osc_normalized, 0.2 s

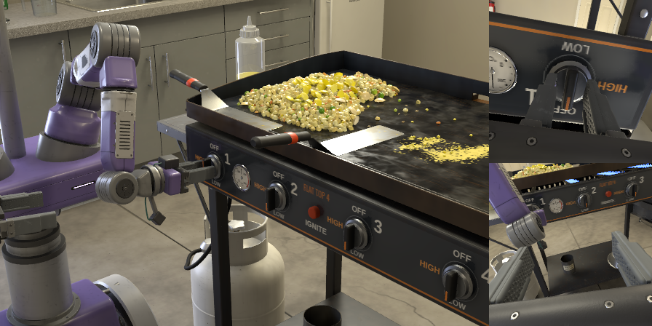R 497 -150 904, 19 98 -7, 98 -19 2, 94. L 419 264 841, 0 99 -11, -100 0 2, 33. Camera 1628 -574 1454, -73 57 -38, 63 78 -3

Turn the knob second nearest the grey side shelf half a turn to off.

[0.000, 0.000, 0.000, 0.000, 0.000, 0.000, -1.00, 0.000, 0.000, 0.000, 0.000, 0.000, 0.000, 0.30]
